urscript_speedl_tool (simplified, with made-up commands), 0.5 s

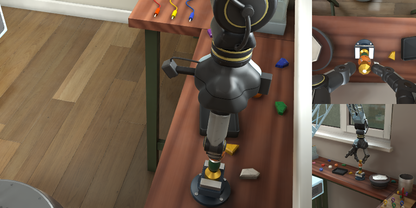R 112 528 488, 0 100 0, 28 0 96, 32, tips 0 -29 175, 30 121 160, 0 26 178, -30 122 159. Camera 688, 0 68 74, 100 0 0

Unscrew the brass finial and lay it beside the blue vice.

speedl(in_tool([0.001, 0.001, 0.002, 0.00, 0.01, 0.84]), a=5)
rq_move(218)
set_thumb([0.000, 0.008, 0.003])
set_index([0.000, 0.000, 0.000])
set_middle([0.000, -0.009, 0.000])
set_ring([0.000, 0.003, -0.004])
